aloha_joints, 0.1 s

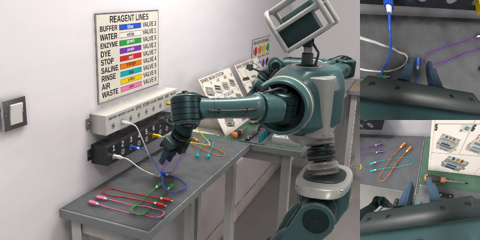R joints 79 109 -75 130 94 -55 2, 368 -396 1038, 54 20 -82, 34 -94 0, 30. L joints 97 50 -116 120 49 -54 72, 483 165 917, 52 -15 -84, -26 -97 1, 30. Torso joints 407. Base. Camera -285 1601 1516, 43 -86 -26, -90 -45 1
[1.685, 0.869, -2.027, 2.100, 0.864, -0.947, 1.261, 0.27, 1.370, 1.908, -1.316, 2.273, 1.645, -0.962, 0.036, 0.28, 0.407, 0.000, 0.000, 0.000]

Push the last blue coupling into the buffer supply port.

[1.678, 0.866, -2.025, 2.097, 0.856, -0.952, 1.273, 0.27, 1.371, 1.908, -1.316, 2.272, 1.645, -0.963, 0.035, 0.28, 0.407, 0.000, 0.000, 0.000]
